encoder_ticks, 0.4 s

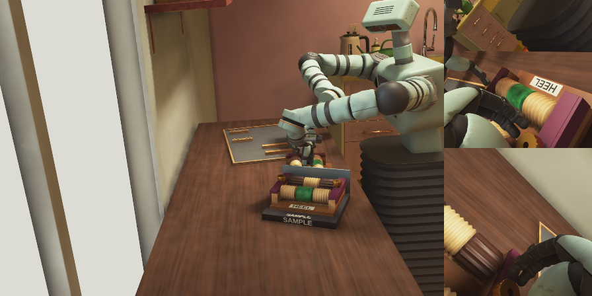R joints 113 13 -89 97 101 -108 155, 432 119 71, 0 0 -100, 98 -18 0, 36, tips 13 14 104, 20 63 105, 5 63 105. L joints 89 84 -89 98 162 -83 -67, 444 284 70, -1 0 -100, 35 94 0, 39, tips 13 -12 105, 20 -63 106, 5 -63 106. Torso joints 210. Base. Camera 610 1730 625, 7 -95 -31, -100 -5 -8
3330,2198,1033,3146,3192,820,3809,36,13,14,104,20,63,105,5,63,105,3057,3001,1038,3166,3891,1103,1282,39,13,-12,105,20,-63,106,5,-63,106,210,0,0,2048

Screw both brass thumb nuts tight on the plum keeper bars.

3220,2288,1108,3240,2988,973,3411,36,13,15,104,20,64,105,5,64,105,3084,3105,980,3297,3743,1403,1479,37,13,-14,105,20,-63,106,5,-63,105,210,0,0,2048
